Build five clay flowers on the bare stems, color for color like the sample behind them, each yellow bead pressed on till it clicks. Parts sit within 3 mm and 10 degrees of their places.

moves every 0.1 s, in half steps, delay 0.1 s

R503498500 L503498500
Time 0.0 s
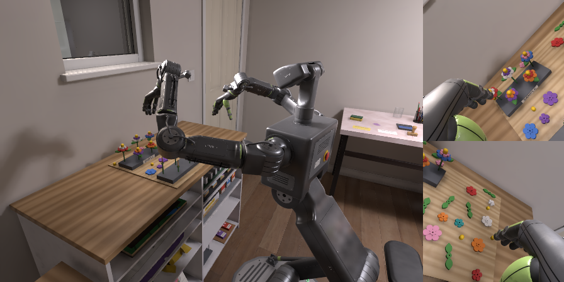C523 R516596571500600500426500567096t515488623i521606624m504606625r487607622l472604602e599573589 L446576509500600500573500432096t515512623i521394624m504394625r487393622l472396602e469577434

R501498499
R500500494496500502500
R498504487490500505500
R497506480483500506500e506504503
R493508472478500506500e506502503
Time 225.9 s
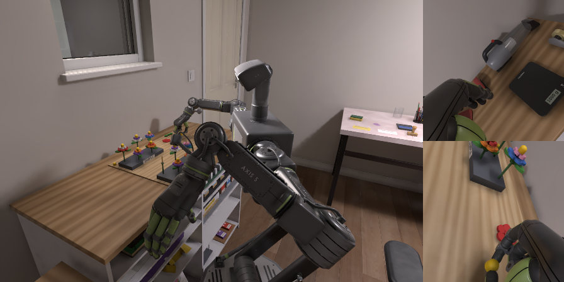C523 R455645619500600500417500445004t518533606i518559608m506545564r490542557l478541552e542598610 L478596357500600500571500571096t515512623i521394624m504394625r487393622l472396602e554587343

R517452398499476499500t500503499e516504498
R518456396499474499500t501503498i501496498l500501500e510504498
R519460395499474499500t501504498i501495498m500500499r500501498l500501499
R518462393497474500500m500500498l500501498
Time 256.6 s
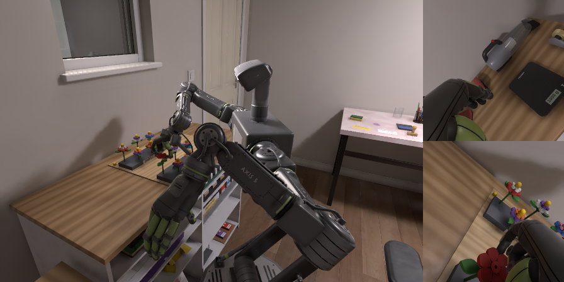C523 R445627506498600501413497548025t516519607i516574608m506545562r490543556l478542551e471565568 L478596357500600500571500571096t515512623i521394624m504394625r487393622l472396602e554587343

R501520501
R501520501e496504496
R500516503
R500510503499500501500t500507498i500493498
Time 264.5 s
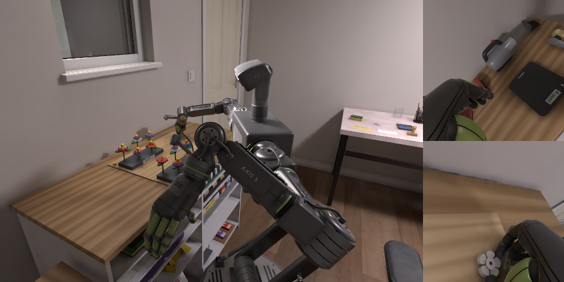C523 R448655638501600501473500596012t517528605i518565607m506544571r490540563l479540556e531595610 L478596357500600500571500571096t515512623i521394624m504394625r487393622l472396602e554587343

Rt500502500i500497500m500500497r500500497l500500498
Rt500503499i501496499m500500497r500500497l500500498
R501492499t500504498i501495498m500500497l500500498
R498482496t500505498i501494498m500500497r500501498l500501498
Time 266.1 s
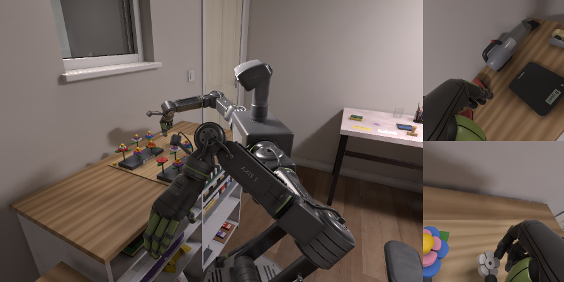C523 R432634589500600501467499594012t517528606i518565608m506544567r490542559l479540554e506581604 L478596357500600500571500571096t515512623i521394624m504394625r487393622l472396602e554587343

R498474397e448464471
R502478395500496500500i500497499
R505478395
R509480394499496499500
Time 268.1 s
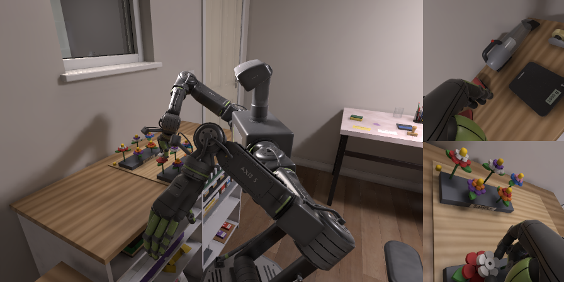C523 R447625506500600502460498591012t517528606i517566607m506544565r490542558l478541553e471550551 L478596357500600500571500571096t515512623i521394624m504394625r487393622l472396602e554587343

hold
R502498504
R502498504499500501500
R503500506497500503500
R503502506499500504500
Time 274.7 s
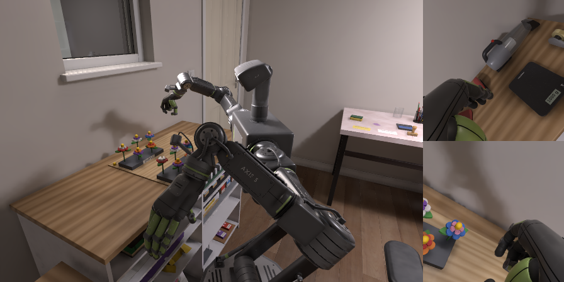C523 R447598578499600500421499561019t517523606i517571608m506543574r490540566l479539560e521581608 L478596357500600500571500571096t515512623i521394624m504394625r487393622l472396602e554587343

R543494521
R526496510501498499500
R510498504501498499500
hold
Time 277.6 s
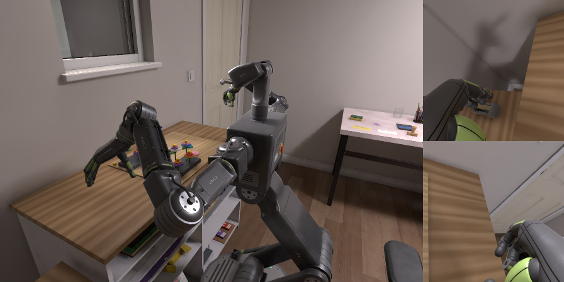C523 R537597619501600500467500594019t517523606i517571608m506543574r490540566l479539560e612591598 L422596422500600500599500516096t515512623i521394624m504394625r487393622l472396602e471587369

B500500420
B500500423
B500500427
B500500432
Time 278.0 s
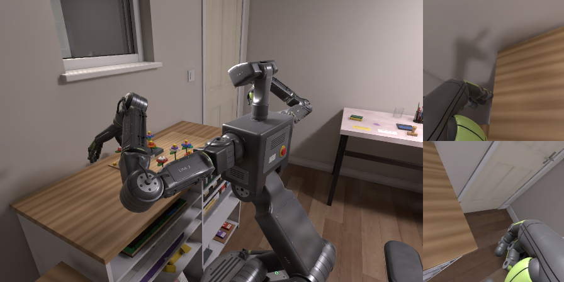C523 R567597618501600500487500599019t517523606i517571608m506543574r490540566l479539560e633591585 L413596451500600500600500495096t515512623i521394624m504394625r487393622l472396602e453587385

B500500437
B500500443
B500500451
B500500459
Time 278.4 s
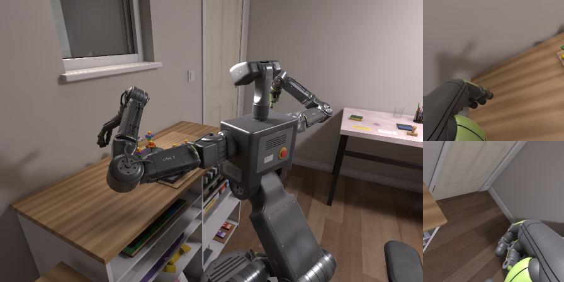C523 R593597613500600500506500600019t517523606i517571608m506543574r490540566l479539560e652591567 L410596478500600500597500476096t515512623i521394624m504394625r487393622l472396602e438587406

B500500467
B500500474
B500500483
B500500492
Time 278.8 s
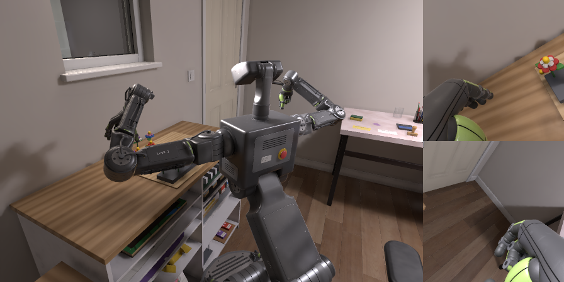C523 R607597608500600500517500599019t517523606i517571608m506543574r490540566l479539560e661591556 L411596492500600500594500466096t515512623i521394624m504394625r487393622l472396602e431587418

hold
hold
hold
Li499500500m500504500
Li498500500m500524497r500516501l500505502
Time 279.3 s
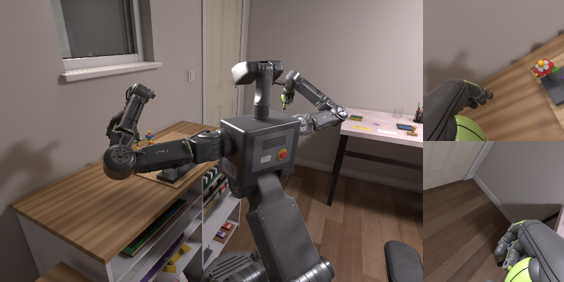C523 R609597607501600500518500598019t517523606i517571608m506543574r490540566l479539560e662591555 L411596494500600500594500465096t515512623i521394624m504395625r487393622l472396602e430587420

Li496500500m501550480r500543492l502529507
Li495500500m502554456r502561465l506557491
Lm502532457r503546448l507557463
Lm501511475l504531455
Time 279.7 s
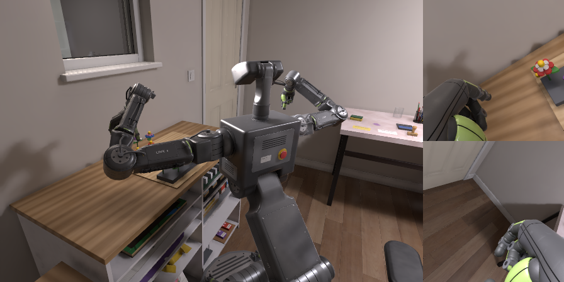C523 R609597607501600500518500598019t517523606i517571608m506543574r490540566l479539560e662591555 L411596494500600500594500465074t515512623i516395624m505452592r489451599l476444602e430587420

Ll500506469
Lm500501495l500500490
Lt500497501i500503501m500500496r500499496l501499496
L497500503500502500500t500488501i500512501
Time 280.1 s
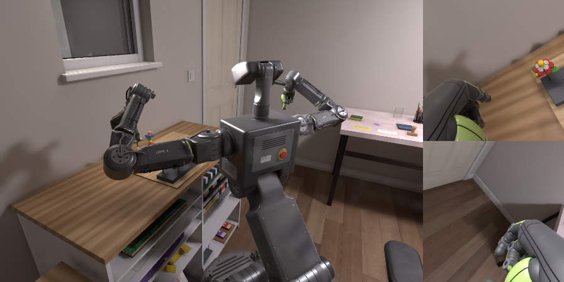C523 R609597607501600500518500598019t517523606i517571608m506543574r490540566l479539560e662591555 L411596494500600500594500465071t515512623i515396624m506456576r490461570l478462562e430587420

L493500507500506500500t500489501i500512501
L486504515501514499500t500489500i500510496l500500499
L480506525501522499500t500491495i500510488
L471510531503528500500t500489489i501512483
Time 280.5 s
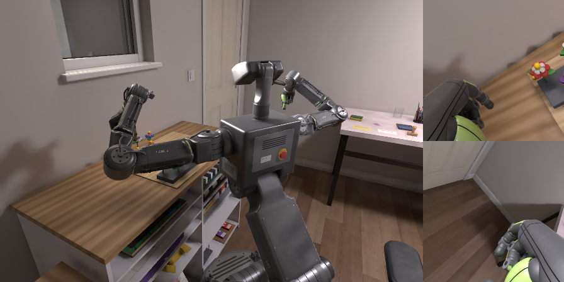C523 R609597607501600500518500598019t517523606i517571608m506543574r490540566l479539560e662591555 L409597497500600501591500458049t515498624i515412623m506456574r490460567l479461560e430587420

L464514538504534498500t501488484i501510487
L462518541504536498500t501490487i501510494
L462520544504538498500t501488492i501509498
L462522544503538497500t501490497i501506499
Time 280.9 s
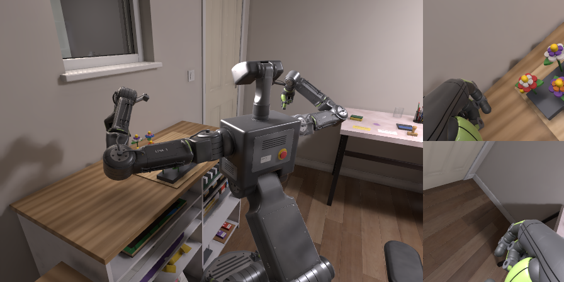C523 R609597607501600500518500598019t517523606i517571608m506543574r490540566l479539560e662591555 L402600505502600503577500437026t517483608i517427608m506456574r490460566l479461560e429588420

L462524544504538496500t500496499i500504500
L462526544504538496500i500502500
L460528542504540498500t500501500
L462534541504540498500t500497500
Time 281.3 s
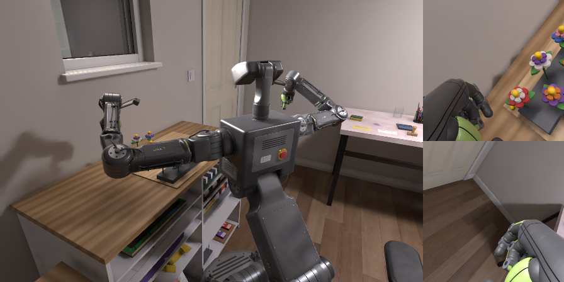C523 R609597607501600500518500598019t517523606i517571608m506543574r490540566l479539560e662591555 L394606514506600504556500417017t517477606i517432608m506456574r490460566l479461560e427589426

L463538542503538497500t500501500i500501500
L462542544503538497500t500497499i501504499m500500499r500500498l500500499
L462548544500538497500t500499500i500501500m501500500r500500499l501500500
L462560544500538497500t500495499i500504499m500500499r500500499l500500499
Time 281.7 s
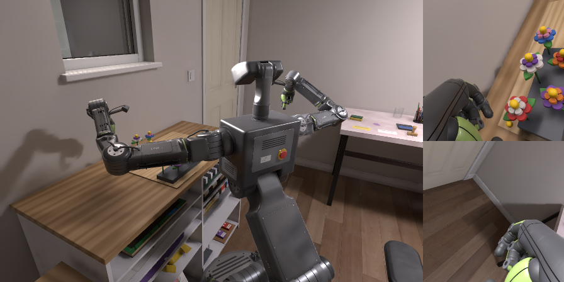C523 R609597607501600500518500598019t517523606i517571608m506543574r490540566l479539560e662591555 L386615524510599503530500405014t517475606i518434607m506456573r490460565l479461559e423593436

L463570542500538497500t500499500i499498500m500500501r500500501l500500501
L466584536501534499500
L471594531501530499500
L479590522500520500500e500524555
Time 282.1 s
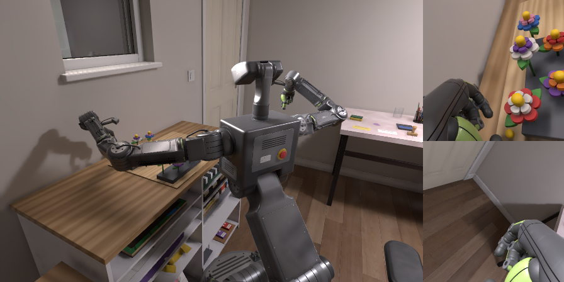C523 R609597607501600500518500598019t517523606i517571608m506543574r490540566l479539560e662591555 L378631532513599501504500400013t517473606i517433607m506456574r490460566l479461560e420599453

L489574512500512500500e502516532
L496552502e500514514
L499532499
L500514497
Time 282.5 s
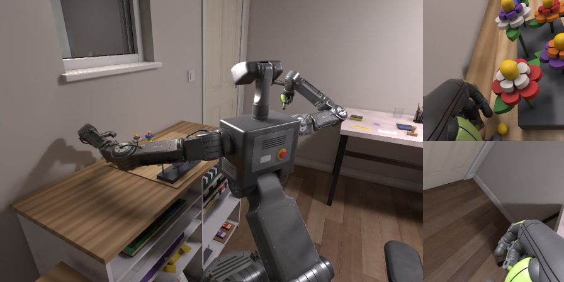C523 R609597607501600500518500598019t517523606i517571608m506543574r490540566l479539560e662591555 L376646535514599499495500400014t517473606i517433607m506456574r490460566l479461560e420603462

hold
hold
hold
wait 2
L500496500
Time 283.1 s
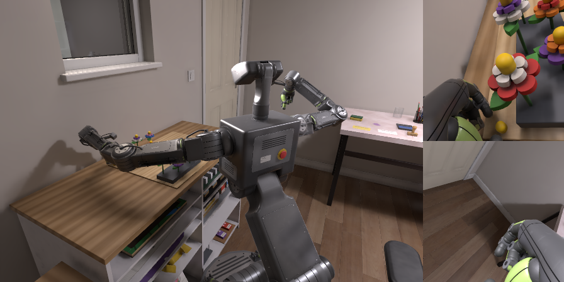C523 R609597607501600500518500598019t517523606i517571608m506543574r490540566l479539560e662591555 L376647535514599500496500400014t517473606i517433607m506456574r490460566l479461560e420604461

hold
L501496501
hold
hold
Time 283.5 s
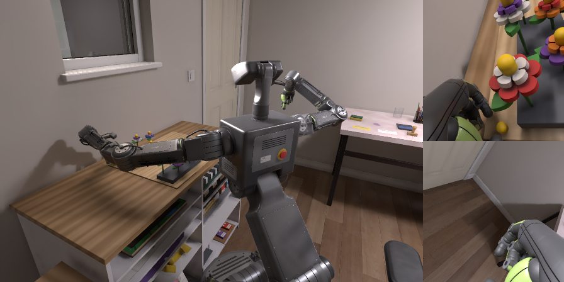C523 R609597607501600500518500598019t517523606i517571608m506543574r490540566l479539560e662591555 L376647535514599500496500400014t517473606i517433607m506456574r490460566l479461560e420604462

hold
L501500499
L503504500
L503508503
L503508506
L503508503500502500500
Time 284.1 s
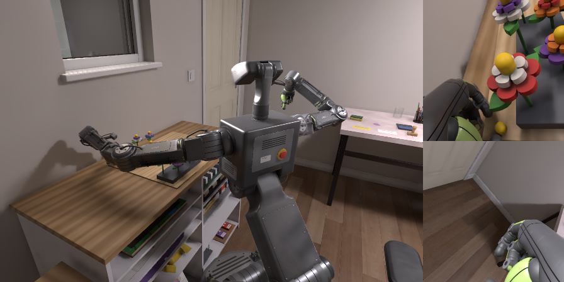C523 R609597607501600500518500598019t517523606i517571608m506543574r490540566l479539560e662591555 L376648536514599500496500400014t517473606i517433607m506456574r490460566l479461560e421604462

L503508503
L501508501
L501510499
L501510499
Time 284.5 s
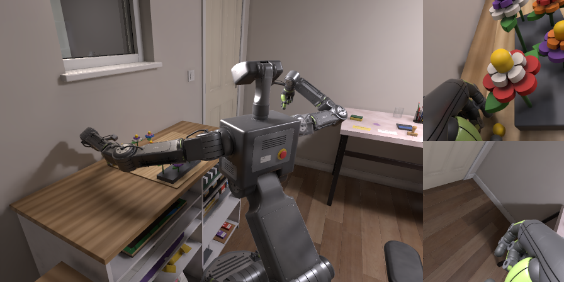C523 R609597607501600500518500598019t517523606i517571608m506543574r490540566l479539560e662591555 L376650537514599500495500400014t517473606i517433607m506456574r490460566l479461560e421605463

L501508499
L501508499
L501506499
hold
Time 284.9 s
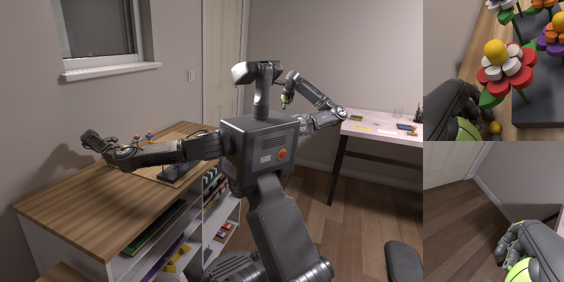C523 R609597607501600500518500598019t517523606i517571608m506543574r490540566l479539560e662591555 L376653537514599499495500400014t517473606i517433607m506456574r490460566l479461560e421606463

L500500500
L500502497
L501502499
L501502499
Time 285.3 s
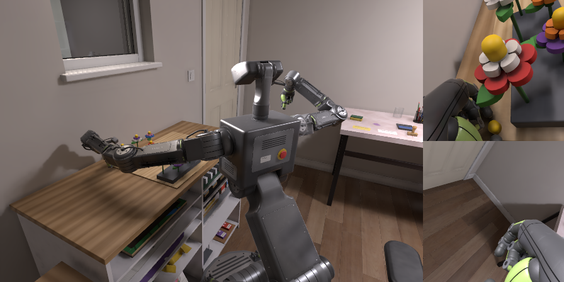C523 R609597607501600500518500598019t517523606i517571608m506543574r490540566l479539560e662591555 L376654537514599500495500400014t517473606i517433607m506456574r490460566l479461560e421607463

L501502499
L501502499
L501504499
L501498499i500501501
Lt501500501
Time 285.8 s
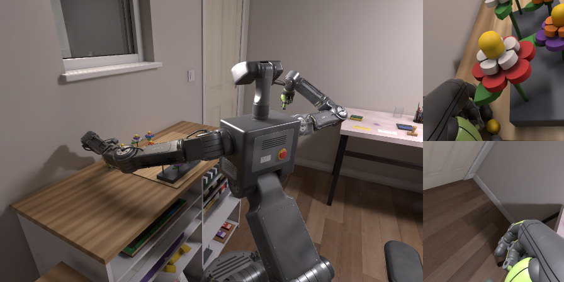C523 R609597607501600500518500598019t517523606i517571608m506543574r490540566l479539560e662591555 L376655537514599500495501400014t517473606i517433607m506456574r490460566l479461560e421607463

hold
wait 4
L500502500t500495500i501505500
hold
Li501505500
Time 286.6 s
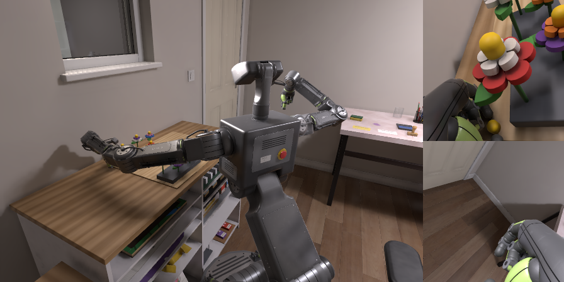C523 R609597607501600500518500598019t517523606i517571608m506543574r490540566l479539560e662591555 L376654537514599500495500400010t518471606i518436608m506456574r490460566l479461560e421607464

Li500505500
Lt500498500i500505500
L501502499t500499500i500502500
Lt500500499i500501499m500500499r500500499l500500499
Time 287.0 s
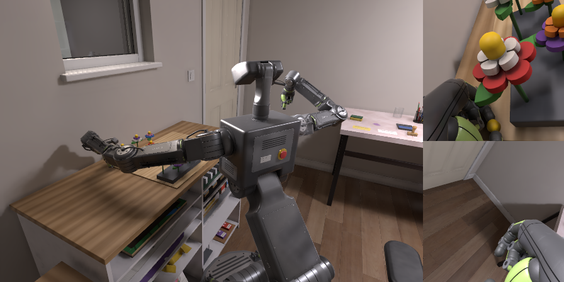C523 R609597607501600500518500598019t517523606i517571608m506543574r490540566l479539560e662591555 L376654537514599500495500400005t518469607i518441608m506456574r490460566l479461560e421607464

Lt500498498i501503498m500500497r500500497l500500497
Lt500496498i501505498l501500497
Lm500500497r500500497
Lt500496499i500506499m500500497r500500497l501499498
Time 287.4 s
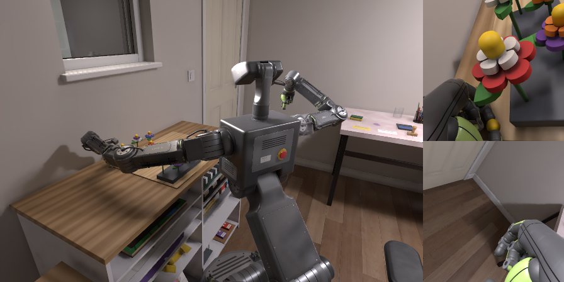C523 R609597607501600500518500598019t517523606i517571608m506543574r490540566l479539560e662591555 L376655537514599500495500400004t518467605i519441607m506456572r490460564l479461557e421607464

Li501506498m500500497r500500497l500500498
Lt500496498m500500497r500500497l500500498
L500500497m500500497r500500497l500500498
L500492497
